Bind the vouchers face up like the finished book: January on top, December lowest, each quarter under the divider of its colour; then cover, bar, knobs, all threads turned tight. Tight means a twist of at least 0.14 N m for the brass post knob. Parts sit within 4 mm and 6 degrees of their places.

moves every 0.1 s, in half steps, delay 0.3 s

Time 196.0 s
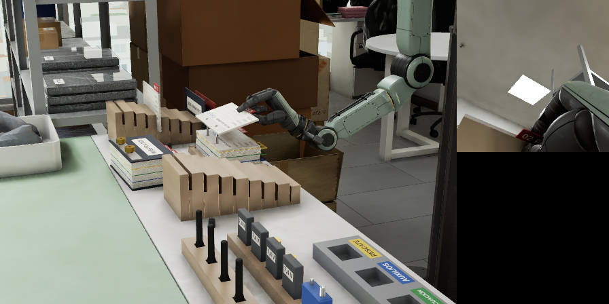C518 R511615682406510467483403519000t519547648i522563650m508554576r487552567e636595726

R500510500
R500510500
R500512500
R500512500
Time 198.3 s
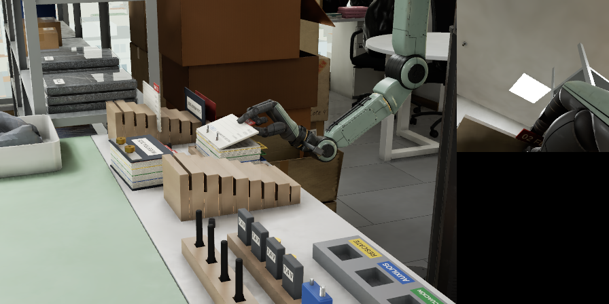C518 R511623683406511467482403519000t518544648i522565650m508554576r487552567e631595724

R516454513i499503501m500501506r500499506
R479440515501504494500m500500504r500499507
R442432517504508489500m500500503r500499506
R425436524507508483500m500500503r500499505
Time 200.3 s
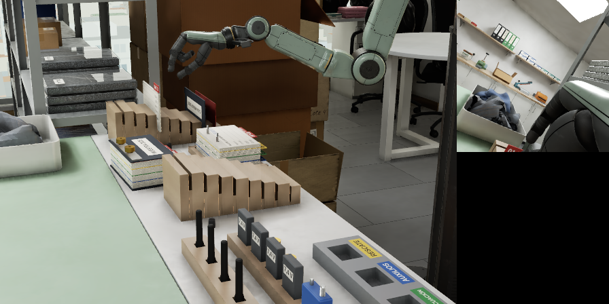C518 R462590715444582487418443498002t520541649i521572650m508552589r487549580e599591725

R447506540510496465500
R451522536508498467500
R465544527506498475500
R481560515505498485500
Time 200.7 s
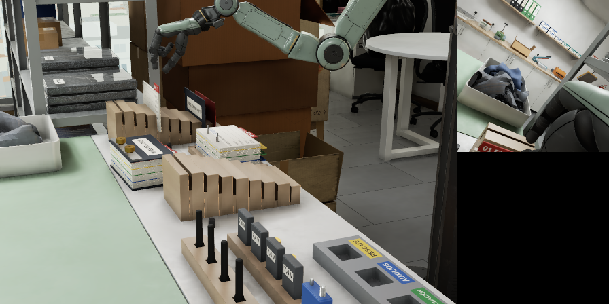C518 R450589724469595492406468492002t520541649i521572650m508552589r487549580e574579728

R493562507
R500554502
R502542498
R500530498
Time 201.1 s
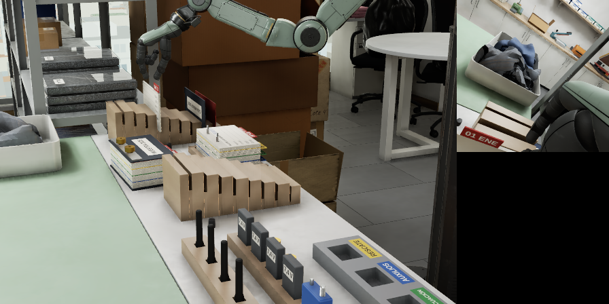C518 R442599730489599497401488488002t520541649i521572650m508552589r487549580e561569731

hold
R500504500
hold
hold
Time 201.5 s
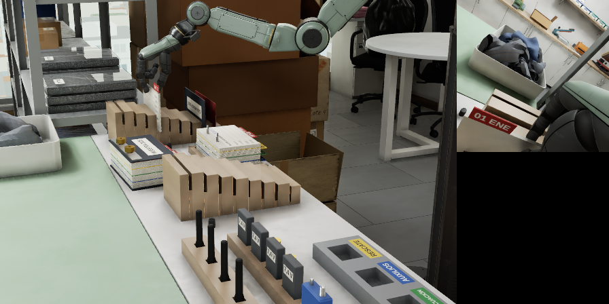C518 R442608730488599497401488488002t520541649i521572650m508552589r487549580e562570731

Rt499502500i500498500
Rt500505500i501495500
Rt500505500i501495500
Rt500505500i501494500
Rt500505500i501495500
Rt500501499i500498499
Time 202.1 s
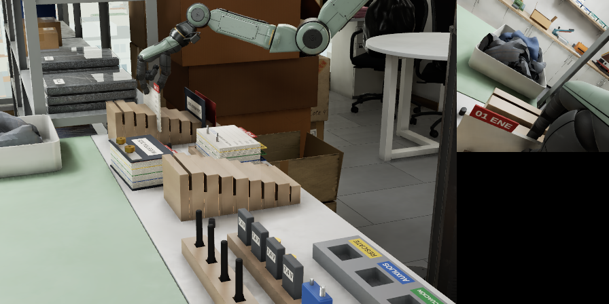C518 R442609730488599497401488488000t519542649i521570650m508552589r487549580e562570731

Rt502516494i503484493m500500498r500500498
Rt503530486i505471485m500500496r500500496
R500496500t505538480i507463479
R500480500t505537481m500500496r500500496
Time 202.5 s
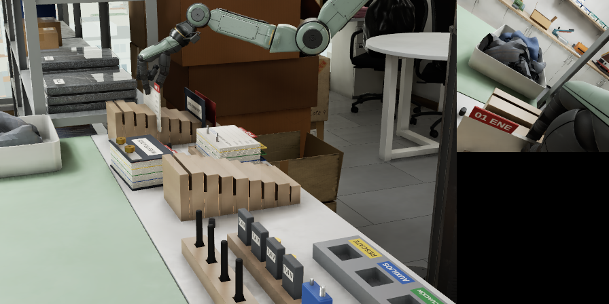C518 R442609730488599497401488488000t520546649i522567651m508552589r487549580e562570731

R500464500m500500496r500500497
R500460500i507464480m500500496r500500497
R500464500m500500496r500501497
R500480500
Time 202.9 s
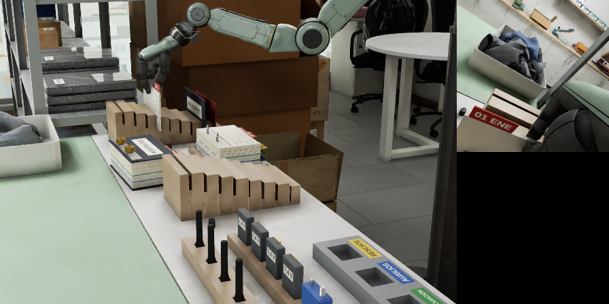C518 R442607730488599497401488488000t519548648i523565650m508552585r487549575e562570731

Rm500500496r500501497
hold
Rt507536482m500501497r500501497
R502492498
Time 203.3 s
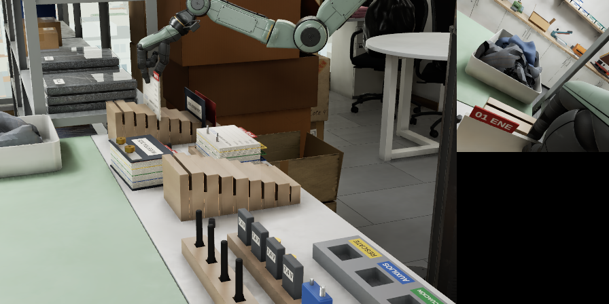C518 R442600730488599497401488488000t519548648i522565650m508553580r487550572e561569731

R503470496
R504448489m500501499r500501499
R512436464
R523434437
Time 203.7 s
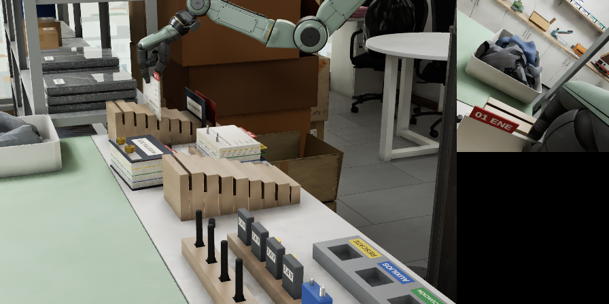C518 R442600730488599497401488488000t519548648i522565650m508553577r487551568e561569731

R533440423499500504500
R542450422498500512500
R551476429494500521500
R556502443491500531500
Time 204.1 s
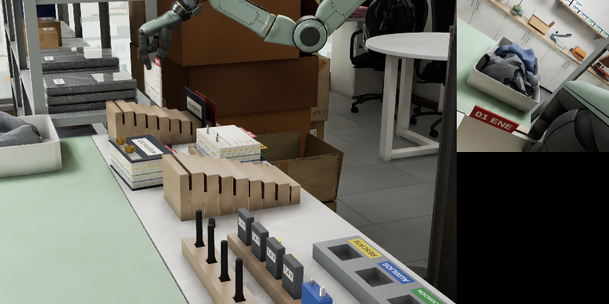C518 R445587723488599497401487489000t519548648i522565650m508554576r487552568e560569728

R561520453488498534500
R559526461488498536500
R558532467488500536500
R558536469488500534500
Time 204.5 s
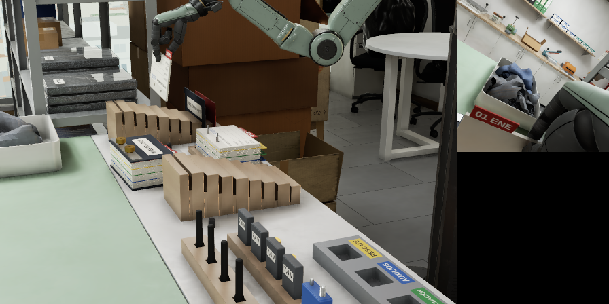C518 R455581707472596493405471490000t519548648i522565650m508554576r487552568e573579722

R558538471488500534500
R557538475488500534500
R557538477488500533500
R555540477488500533500
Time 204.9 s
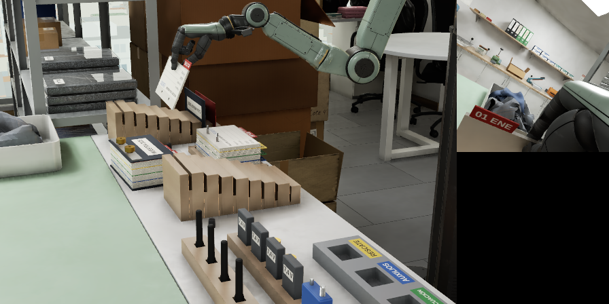C518 R467587699448584485416446493000t519548648i522565650m508554576r487552568e600591721

R554540479488500533500
R555540477489498531500
R554540479489500531500
R554540481489500531500t508536482
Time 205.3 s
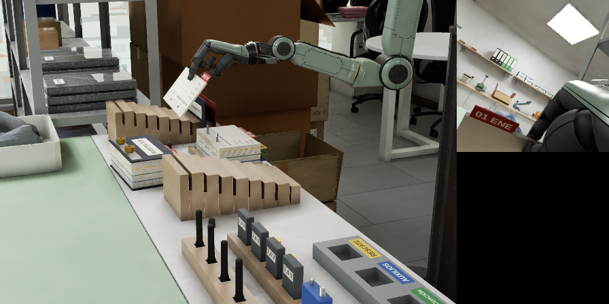C518 R479594694429567478432427499000t519548648i522565650m508554576r487552568e623595723

R554538479489498529500
R555536477487498528500
R555538477487498528500
R552538478489496529500
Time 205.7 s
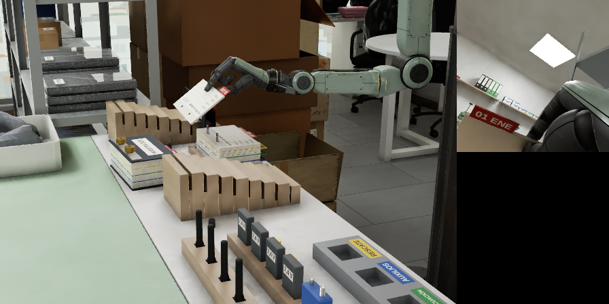C518 R490602690415546474451413506000t519548648i522565650m508554576r487552568e636595725

R550534480489496527500
R543530483490498523500
R535524488491498517500
R520514491494498511500
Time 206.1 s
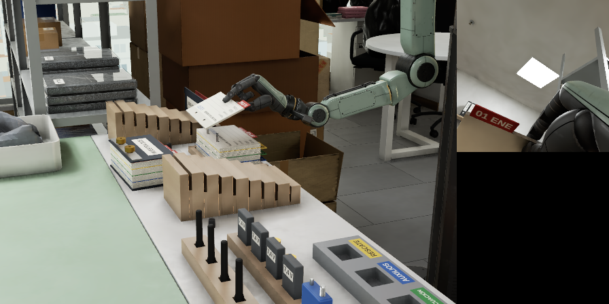C518 R503609685408524469470405514000t519548648i522565650m508554576r487552568e639594727

hold
R498498498500498500500
hold
hold
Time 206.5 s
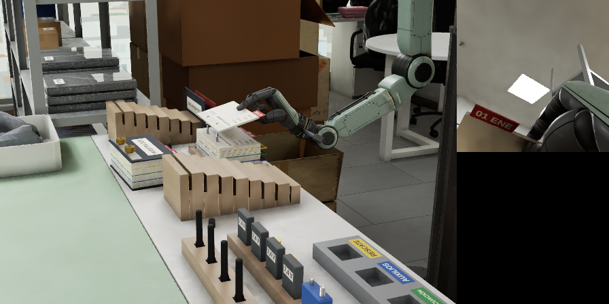C518 R511614683406510467483403520000t519548648i522565650m508554576r487552568e636595726

R498504498502498498500
R496514497505496497500
R496518499503498496500
R498516500
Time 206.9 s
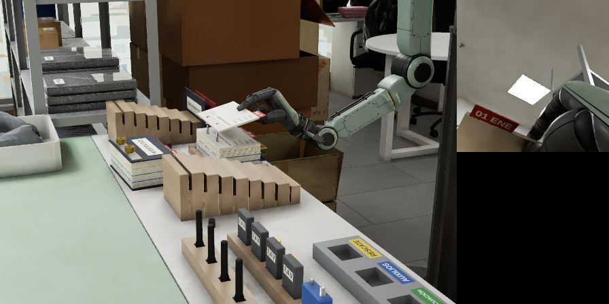C518 R511614682406510466483403520000t519548648i522565650m508554576r487552568e636595726

R498512498
R500510498
R500510500
R500512500
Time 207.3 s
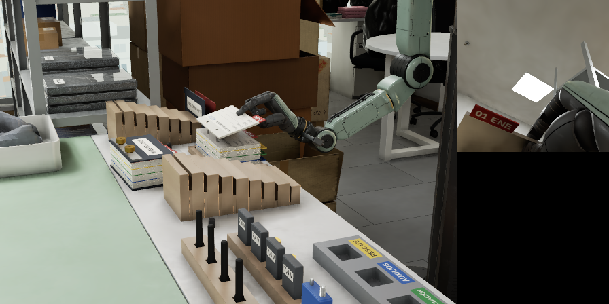C518 R510617682407513465480403517000t519548648i522565650m508554576r487552568e635595726

R500508500
Rt509536482i508465481
hold
hold
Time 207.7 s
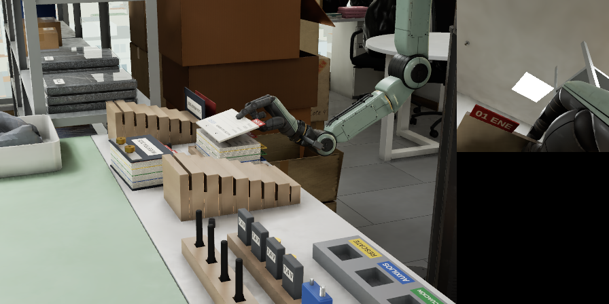C518 R510620682407513465480403517000t519548648i522565650m508554576r487552568e634595725

Rt506526489i505474488
Rt502508497i502492497
Rt500499500i500501500
R500500500
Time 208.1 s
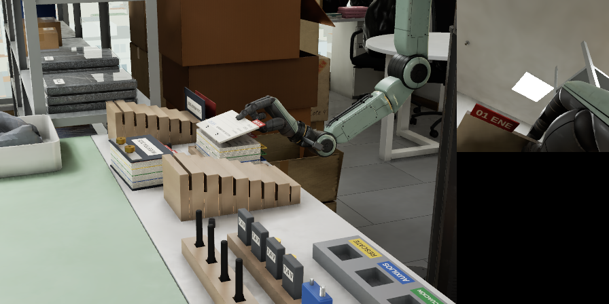C518 R510620682407513465480403517000t519548648i522565650m508554576r487552568e634595725

Rt500499500
Ri500500499
Rt500498499i499503499
Rt501497499i499504499
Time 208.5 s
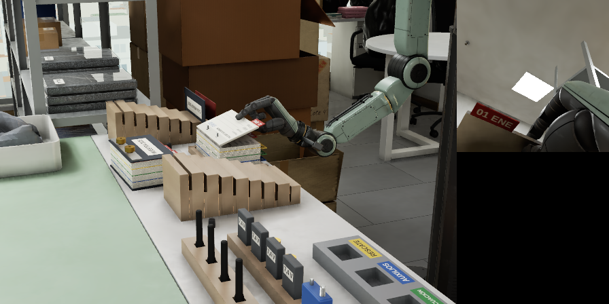C518 R510620682407513465480403517000t519546648i522567650m508554576r487552568e634595725

Ri499504500
Ri500501501
R504500503
R519498507
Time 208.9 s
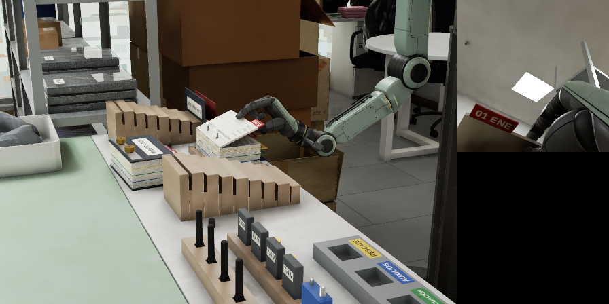C518 R510620682407513465480403517000t519543648i522569649m508554576r487552568e633595725

R533490512
R530470513t500501500
R511450516500502500500
R471442526503508496500t500502500
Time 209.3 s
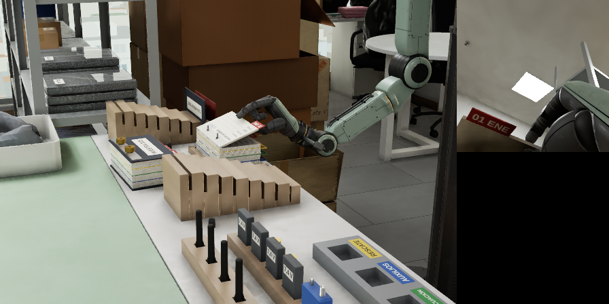C518 R512620682407513465480403517002t519541647i522571650m508554576r487552568e635595726

R437444536504514490500t500500501m500500502r500498505
R425454548505516481500t500499501i500501500m500498508r500499506
R429464559509514473500t500498501m500499506r500499506
R443470563509512469500m500499509r500499507
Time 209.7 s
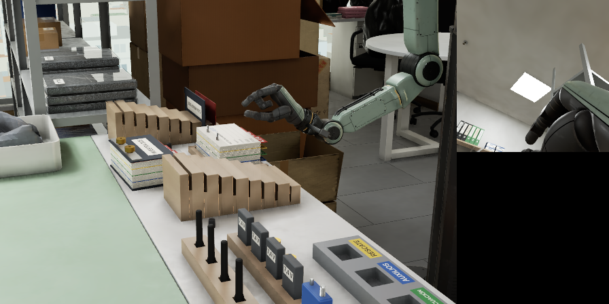C518 R513611687406514468479404517001t520542647i522570650m508554576r487552568e643594728

R455476561508512467500m500500506
R464480559508508465500i499501500m500500506r500499505
R468484559508506465500
R471488562508504465500m500500502
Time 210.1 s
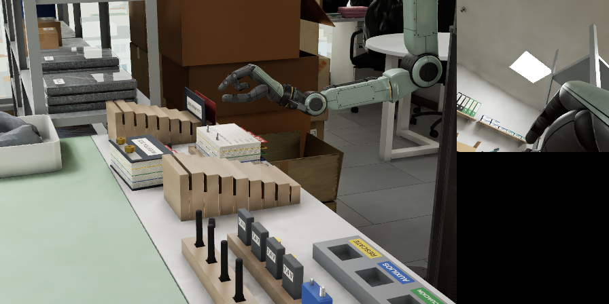C518 R497603699408533478463408514002t519541649i522571650m508553583r487550575e643594726

R475488563508502465500
R477488563510500465500
R479492561510498465500
R482494560508496465500
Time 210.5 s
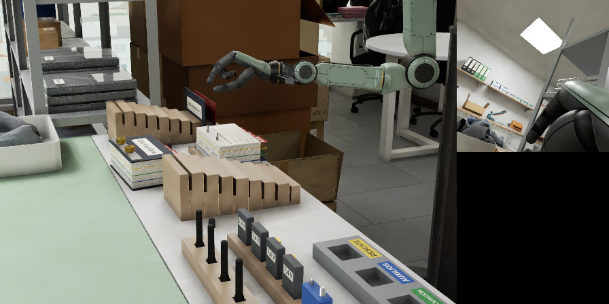C518 R490600711420558485441420510003t519541649i521572650m508553589r487549580e640594724

R482496558508496465500
R482500558510494463500
R484502558510492463500
R486510557508492465500
